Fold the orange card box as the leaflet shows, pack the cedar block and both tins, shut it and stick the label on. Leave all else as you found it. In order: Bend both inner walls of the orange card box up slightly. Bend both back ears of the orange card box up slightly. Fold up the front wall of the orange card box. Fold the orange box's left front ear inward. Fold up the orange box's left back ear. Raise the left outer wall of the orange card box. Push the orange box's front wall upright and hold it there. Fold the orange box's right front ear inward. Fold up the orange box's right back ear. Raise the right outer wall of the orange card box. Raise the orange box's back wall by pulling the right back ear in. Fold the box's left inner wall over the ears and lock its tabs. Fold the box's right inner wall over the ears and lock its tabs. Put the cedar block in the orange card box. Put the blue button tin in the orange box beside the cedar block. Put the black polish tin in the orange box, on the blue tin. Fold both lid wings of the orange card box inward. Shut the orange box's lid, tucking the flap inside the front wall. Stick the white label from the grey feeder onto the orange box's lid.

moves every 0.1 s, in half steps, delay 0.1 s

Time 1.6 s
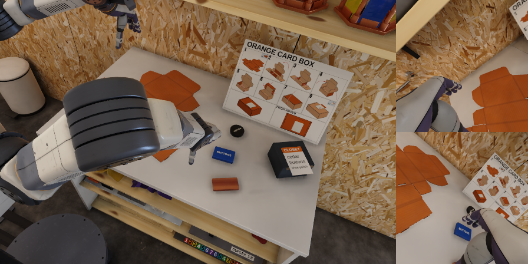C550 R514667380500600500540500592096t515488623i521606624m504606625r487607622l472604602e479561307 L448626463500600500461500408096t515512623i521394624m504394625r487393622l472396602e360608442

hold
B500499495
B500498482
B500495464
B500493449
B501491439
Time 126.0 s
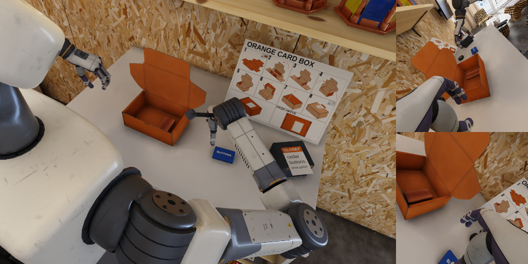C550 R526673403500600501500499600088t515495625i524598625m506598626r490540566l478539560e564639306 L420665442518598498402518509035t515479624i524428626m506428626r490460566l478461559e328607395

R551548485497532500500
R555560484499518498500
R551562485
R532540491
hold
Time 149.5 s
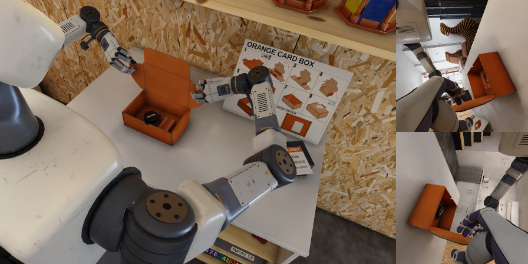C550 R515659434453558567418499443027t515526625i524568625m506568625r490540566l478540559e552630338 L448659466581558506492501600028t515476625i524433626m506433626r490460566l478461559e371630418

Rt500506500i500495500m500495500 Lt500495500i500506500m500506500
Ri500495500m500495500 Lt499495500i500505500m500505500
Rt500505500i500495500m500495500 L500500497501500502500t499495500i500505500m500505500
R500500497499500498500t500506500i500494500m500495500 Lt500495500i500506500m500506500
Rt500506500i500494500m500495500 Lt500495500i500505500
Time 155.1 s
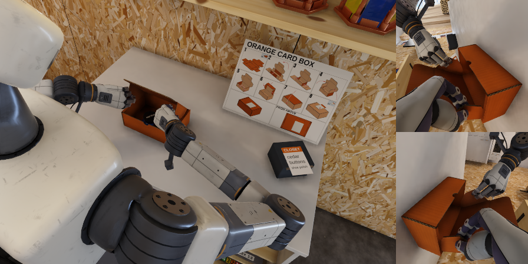C550 R492673415537550578410500543000t514541624i521554625m505553624r490543556l478542551e557646314 L448673436537551578410500543000t513460623i522448624m506447624r490457556l478458551e333638384

Le514548464
Le519552460
Le526556457
R501504502 Le532558454
Le539560450
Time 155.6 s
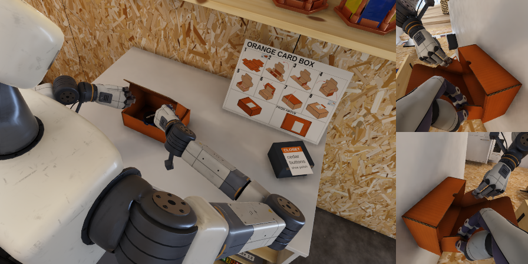C550 R492673415537551578410500543000t514542624i521554625m506554624r490543556l478542551e557646314 L448673436537551578410500543000t513460623i522448624m506447624r490457556l478458551e337651374

Le546560450
Lt505477490i498514494e553562449
Lt504482493i499511495m499506497e556556452
Lt501494498i500504498m500502499e538534470
L500500500t500501500i500499500m500499500
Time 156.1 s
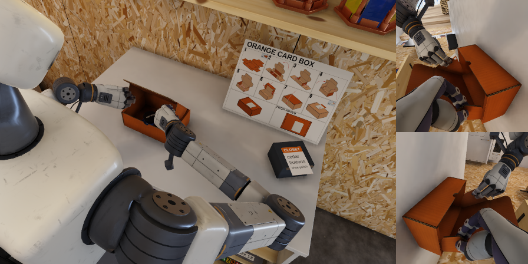C550 R492673415537551578410500543000t514542624i521554625m506554624r490543556l478542551e557646313 L448673436537551578410500543000t513461623i522448624m506448624r490457556l478458551e349666361

Lt500503500i500497500m500497500
L497498497t500504500i500495500m500495500
L490488485t501517500i500481500m500481500r500502503l500501504
L484480472t501528501i500475502m500474502r500503504l500501503e482492479
L478476466t501535501i501468502m500471502r500502506l501502506e478490471
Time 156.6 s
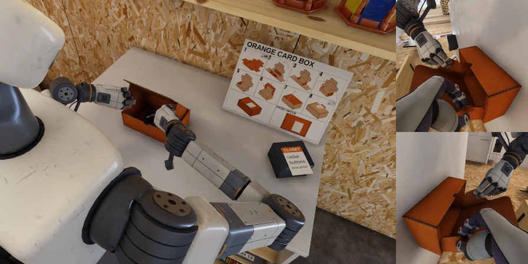C550 R492673415537551578410500543000t514542624i521554625m506554624r490543556l478542551e557646313 L446671433537551578409500543034t514478624i522430625m506429625r490459559l478459553e348666357

L475476468t501527501i501472501m500473501r500501503l500501503e475488474
L466480485t501515500i501482499m500482500r500500502l500500503e466478482
L456484501i501492499m500490499r500500502l500500502e461470489
L449486512e458466491
L446488517499500498500r500500502e459466493
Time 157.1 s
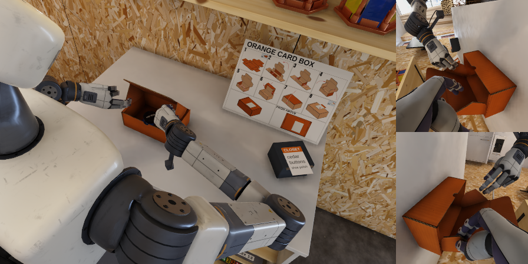C550 R492673415537550578410500543000t513542624i521554625m506554624r490543556l478542551e557646313 L436666430537551578410500543089t515505625i524401626m506401625r490460564l478461558e339660352

L449490520492500497500t500501500r500500502l501500501e465468499
L455490521483500493500r500500502e474474507
L470494520474498488500
L489496518467496486500
L500498516464496486500
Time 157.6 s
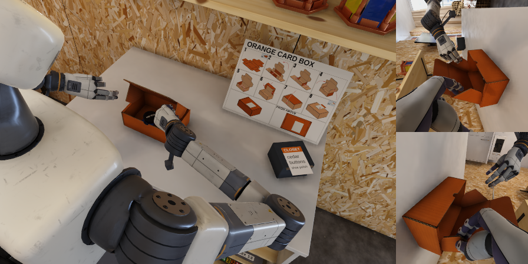C550 R492673415537550578410500543000t513542624i521554625m506554624r490543556l478542551e557646314 L427664434540559570410513541090t515506625i524401626m506401625r490460566l479461559e334655353

L505502515463496485500
L506504513459496483500
L509504513457496481500
L510504515453496480500
L512504516453496480500
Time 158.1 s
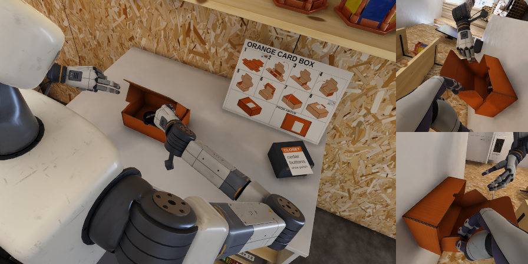C550 R492673415537550578410500543000t513542624i521554625m506554624r490543556l478542551e557646314 L429665437550575542413543525090t515506625i524401626m506401625r490460566l479461559e337656362

L512504516450496479500
L512506516450496479500
L510508515453496480500
L510508515453496480500
L510508515450496479500
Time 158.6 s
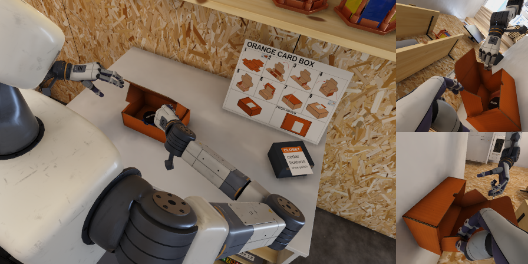C550 R492673415537550578410500543000t513542624i521554625m506554624r490543556l478542551e557646314 L432666439563577513423563501090t515506625i524401626m506401625r490460566l479461559e342658368

L512508516450496479500
L512508516450496479500
L510508515453496480500
L509510513455496481500
L510510512457496481500
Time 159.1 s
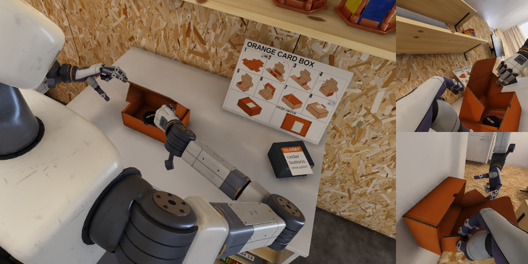C550 R492673415537550578410500543000t513542624i521554625m506554624r490543556l478542551e557646314 L436668442578560480438569464090t515506625i524401626m506401625r490460566l479461559e350663372

L513510509462496483500e517508504
L515510508466496485500e515508503
L521510506471496488500
L528512502475498490500
L534512497483498493500
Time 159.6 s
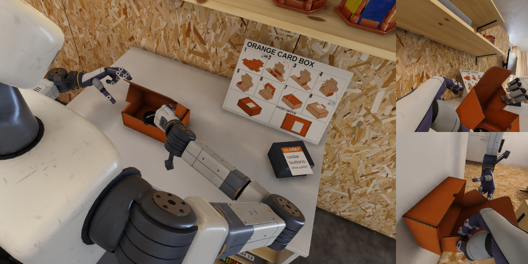C550 R492673415537550578410500543000t513542624i521554625m506554624r490543556l478542551e557646314 L440669443585542468447564444090t515506625i524401626m506401625r490460566l479461559e354665373

L537512494
L537510491
L537510491
L537510491
L535510491
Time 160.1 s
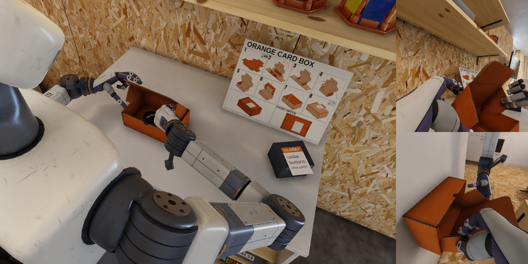C550 R492673415537550578410500543000t513542624i521554625m506554624r490543556l478542551e557646314 L450672441586538467449562440090t515506625i524401626m506401625r490460566l479461559e360669373

L522506495
hold
hold
hold
Lt500490500i500511500m500512500
hold
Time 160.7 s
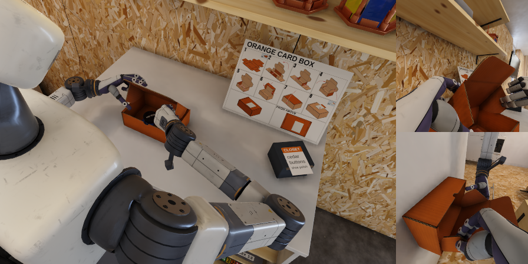C550 R492673415537550578410500543000t513542624i521554625m506554624r490543556l478542551e557646314 L454673440586539467449562440089t515506625i524402626m506401625r490460566l479461559e363670372

Lt500492499i500509499m500512500
Lt500493499m500505500
Lt500502500i500499500m500501500
Lt500498501i500501501m500502500r500500499l500500499
Lt500494501i500504501m500504500r500500497l500500497
Lt500491500m500505499
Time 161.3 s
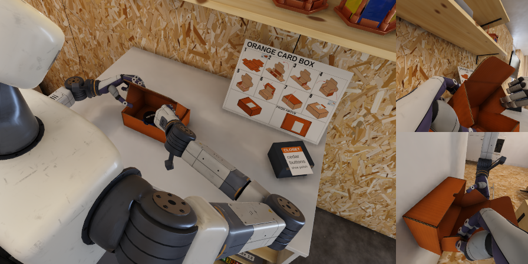C550 R492673415537551578410500543000t513542624i521554625m506554624r490543556l478542551e557646314 L454673440586539467449562440068t515495625i524412626m506413625r490460565l479460559e363670372

L500502500t500492500i500505500m500506499r500500497
Lt500492500i499506500r500500497l501499498
Li499507500m500507500l501499498
Lr500500497l501499498
L500502500m500507499l500500498
Lr500499497l500500498
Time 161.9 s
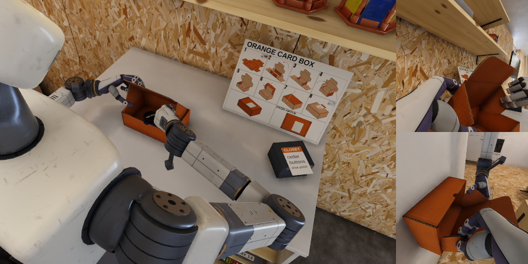C550 R492673415537551578410500543000t513542624i521554625m506554624r490543556l478542551e557646314 L454673440586538467449562440065t515493625i524413626m506414626r490460560l479459554e363670372

hold
Ll500499498
hold
Lr500499499
L500502500
hold
Lr499499499
Rt501514495i500491496m500496498
Rt500499500i500499500m500499500
R500500500t500498500i499502500m500502500
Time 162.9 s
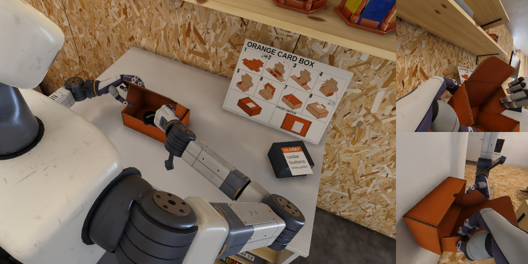C550 R492673415537551578410500543000t514541624i522554625m506554624r490543556l478542551e557646313 L454673440586538467449562440065t515493625i524413626m506414625r490458556l478458551e363670372

Rt500497499i500505500m500504500 L500502500
R500498497t501490500i500513501m500511500r500499502l500499501
R498494491t501478500i501515501m500517501r500500504l500500503
R493488480t501482500i501514500m500515501r500499504l500499503
R488480471t501491500i502508500r500497504l501498506e506494492
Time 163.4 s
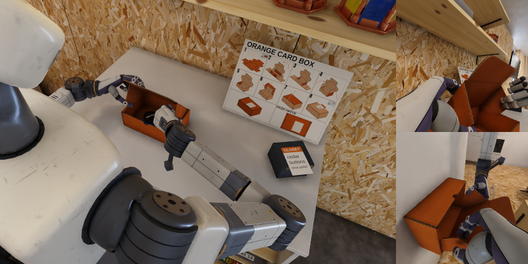C550 R491672413537551578410500543035t514521624i522570626m506571625r490542560l478541554e558646313 L454673440586538467449562440065t515493625i524413626m506414625r490458556l478458551e363670372

R487476464r500498504e509492489
R491474463i501502500r500498503l500500503
R507476462r500500502l500500502
R528474462r500500502
R543472468498502501500
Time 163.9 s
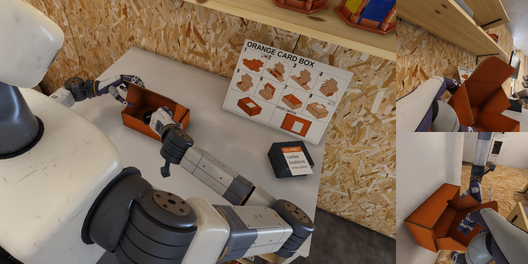C550 R491666404537551578410500543040t515519624i523574626m506574625r490540564l478540559e560644309 L454673440586538467449562440065t515493625i524413626m507414625r490458556l478458551e363670372

R544468475497506505500r500500502
R535464488492514515500
R518462506487524525500
R505460522481532533500
R499458530477536538500
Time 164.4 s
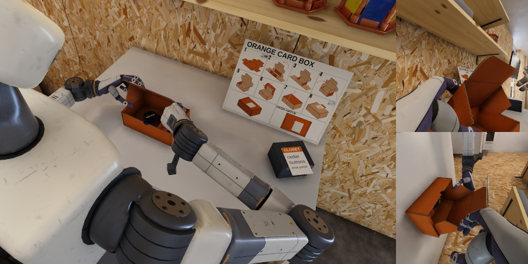C550 R499657400539562569417492555040t515519624i523574626m506574625r490540566l479539559e566637303 L454673440586538467449562440064t515493625i524413626m506414625r490458556l478458551e363670372

R496456532476540542500
R496454535477542544500
R496456535476542542500e475490572
R499458535476540542500e475488566
R500458534477540541500
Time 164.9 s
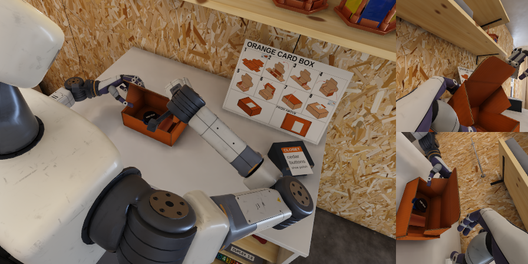C550 R498645409527590535452480586040t515519624i523574626m506574625r490540566l479539559e559636324 L454673440586538467449562440065t515493625i524413626m507414625r490458556l478458551e363670372

R500458534477540541500
R495462534480538538500
R489470533483536536500
R476482534489534530500
R459494538494532526500
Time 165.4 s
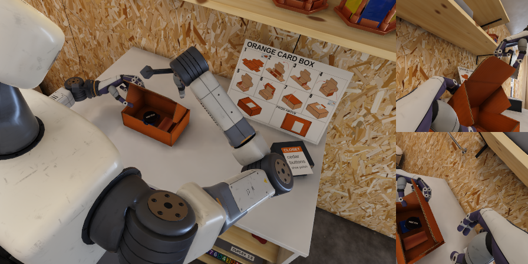C550 R496637416504599514488486598040t515519624i523574626m506574625r490540566l479539559e552635336 L454673440586538467449562440065t515493625i524413626m506414625r490458556l478458551e363670372

R444504543499530520500
R437510544503528516500
R433514542506528513500
R432516540508528512500
R432516540506526510500
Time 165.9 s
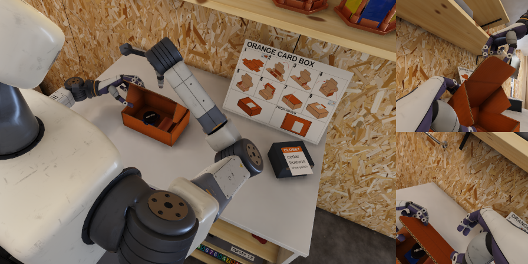C550 R479639427490598516518486597040t515519624i523574626m506574625r490540566l479539559e536638348 L454673440586538467449562440065t515493625i524413626m506414625r490458556l478458551e363670372

R433516539505526512500e439498534 Li500506500r500499500
R447512530504520510500e460490527
R476504515504510505500e485492513
hold
hold
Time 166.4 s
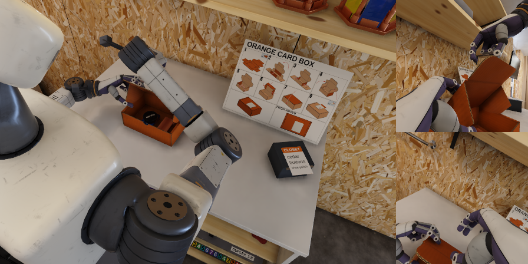C550 R467642435486597522535484592040t515519624i523574626m506574625r490540566l479539559e524638355 L454673440586538467449562440065t515493625i524413626m507414625r490457556l478458551e363670372

hold
hold
R494512490
R489522481500502500500
R486524475504502499500
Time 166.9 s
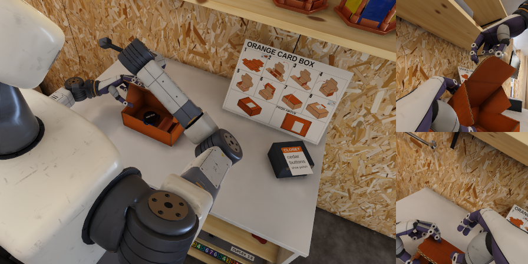C550 R466643433486597522535484592040t515519624i523574626m506574625r490540566l479539559e524638355 L454673440586538467449562440064t515493625i524413626m507414625r490457556l478458551e363670372

R488522474509500498500
R488526474510500496500
R489530478509500495500
R490536482509500495500t499496501 Lt503490500i500504500m499505500
R493540485512500495500t499494501
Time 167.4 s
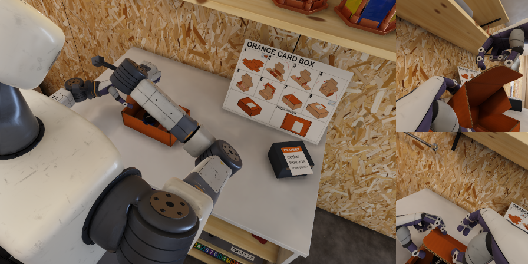C550 R463649427489595530535476591035t516525624i523574626m506574625r490540566l479539559e524644351 L454674440586538467449562440065t512495625i524415626m507415625r490457556l478458551e363670372

R498544491518500493500t499492501 Lt506489501i499502500
R502544499523500490500t498490501e516520473
R506542510518500493500t497490501
R511538519 Lt507490500m499506499
R515532527490500504500t497493501
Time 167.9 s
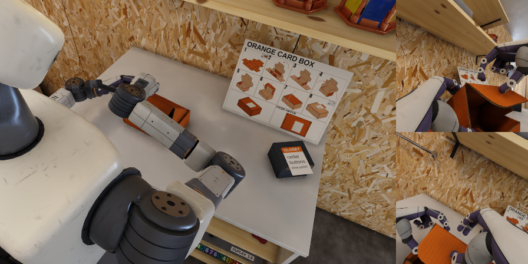C550 R463659428494590544533461586041t516518624i523574626m506574625r490540566l479539559e527650344 L454674440586538467449562440065t513494625i524415626m506414626r490457556l478458551e363670372

R515526529477500507500
R516518531469500511500
R515516529468500512500t497501500 Lt502492500i500504500
R511510519480500507500t497503500
Rt498506499 Lt500492500
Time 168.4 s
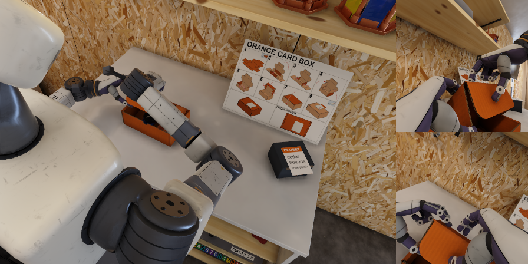C550 R466663433486596523535483592048t515511625i523574626m506574625r490540566l479539559e525647348 L454673441586538467450562440064t517492625i523414626m505414625r490457556l478458551e363670372

Rt498508499
Rt498509499
R503504503502502499500t499502500i500495500m500495500 Lt499493500m501507499
R503506500503506497500t500501500
R502506499506508498500i500495500m500495500
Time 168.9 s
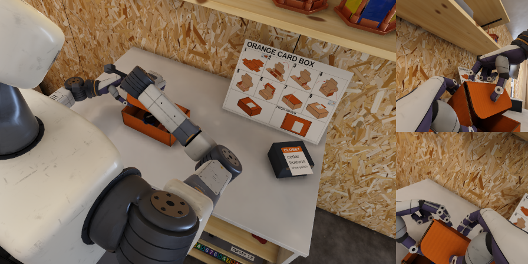C550 R466663434486597522536484592044t515513625i523572626m506571626r490540566l479539559e525647348 L454673441586538467449562440064t516492625i523413626m505414625r490457556l478458551e363670372

R500508497507510496500t500505499i500499499m500500499
R500510497507512496500t501510499i500498499m500499499r500501498l500500499
R499510498507512496500r500500497l500500498
R499510498507510496500t501507500m500497499l500500497e494502500
Rt502505500r500500497
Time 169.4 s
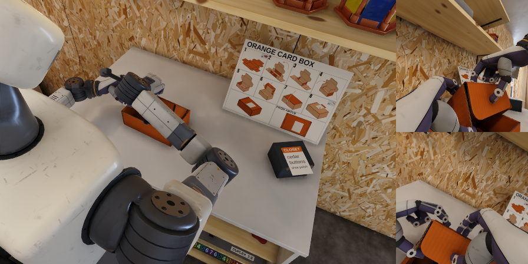C550 R466664433492595530544476587038t514517624i523569625m506571625r490540564l478540557e523649348 L454673440586538467449562440064t515493624i523414626m506414625r490457556l478458551e363670372

Rm500496499
R501506502500502500500r500501499
Lt499492500
Lt499494501i500503500m500505500
L500500503501502502500t500498500i500501500m500502500
L501500504501504502500t501501500i500499500m500499500
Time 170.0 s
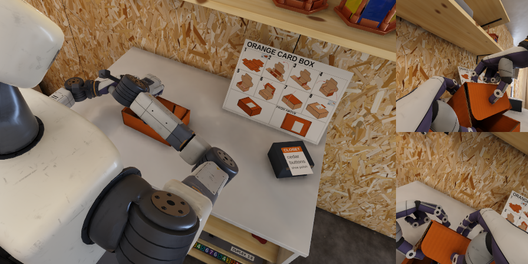C550 R466665433493595531545476586037t514517624i524569625m506570625r491541562l478539556e523649348 L454673440586538467449562440065t514494624i523414626m506414625r490457556l478458551e363670372

Rt503506500i500497500m500494499r499500499l501501499 L502500506500506500500t501502500i500496500m500497500
L502500506502504499500t501504500i500494500m500495500
L502500506502504499500t501508500i500491500m500490500r500502503l500500503
L500500506t500507500r500501503l500501503
L485496507t500505500m501495500r500502506l501502506
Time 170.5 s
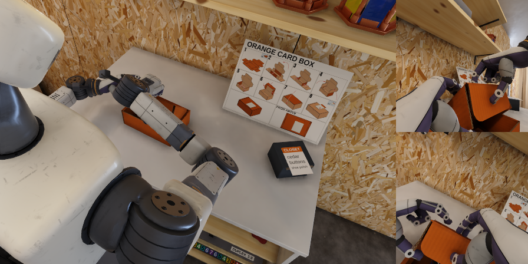C550 R466665433493595531545475586037t514517625i524568625m507570625r490541561l479540555e523649348 L454673441585538464448563443079t515501624i523407626m506408626r490458557l478458552e364670374

L469490511r500500504l500501503
L462488511t500498500r500500504l500500503
L461488513r500500502l500500502
L461488513501502502500r500500502
R500506500 L462488511507504502500r500500502e476482512
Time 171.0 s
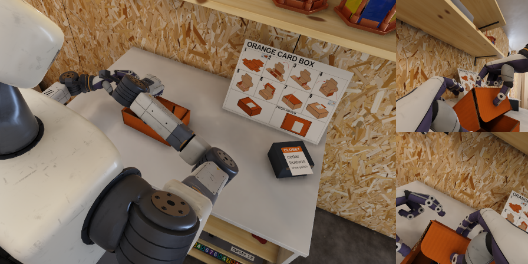C550 R466665433493595531545475586037t514517625i524567625m507569625r490541561l479540555e523649348 L447671444585539464447563443086t515504624i523404626m506403626r490459564l478460558e361668375

R498516494507500496500t504507499 L465486512519512507500l501500501
R494526487516500491500 L468484515535520512500r500501501
R493532482519500489500 L470480518546526516500r500501501
R494534484519500489500 L472480516553528518500l500501501
R494536484519502489500 L473482515555530518500
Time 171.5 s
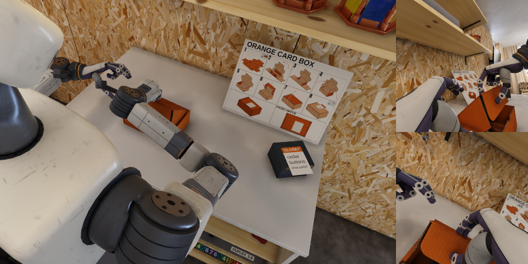C550 R465668430498592540543465583036t516517624i524567625m507569625r490541561l479540555e523652344 L437667447576554464436569466085t515503624i523404626m506403626r490460566l479460559e357661384

R495536485521502490500t501507499 L473482515555530518500
R495538488519500491500 L473482515554530520500
R498536491518500490500t499507499m499496499e501512486 L474482512551528519500
R499524496510502494500 L484490509532518512500
R503512500
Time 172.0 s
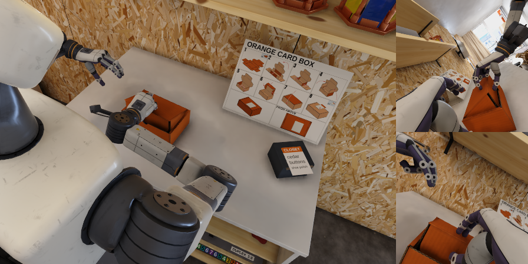C550 R463676427506582556539446575036t517517624i524567625m507570625r490541561l479540555e523657339 L429663451557580480422560520085t515503624i523404626m506403626r490460566l478461560e355651395

R503506503500500500500
hold
hold
L500500500
hold
R504504502496502501500t500504500i500499500m500498500
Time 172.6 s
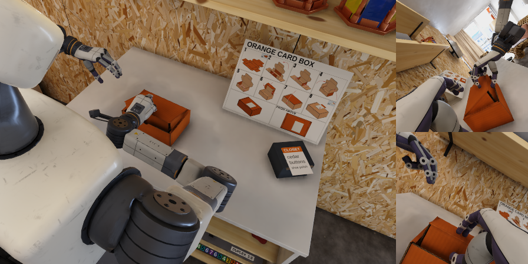C550 R463677427507581558538444573037t516517624i524567625m506570625r490541561l479540555e523657339 L428663452555582483422557525085t515503624i523404626m506403626r490460566l478461560e355650396

R503504497493504501500t501500500i500500501m500499500
R503504495490504501500t500498500i500502500m500502500
R502504493490504501500t500496500i500504500m500503500
R502500493483502504500t499494499i500511499m500508499r500500501l500500501
R500498494472502514500t499496499i500512499m499508499r500500502l500499502
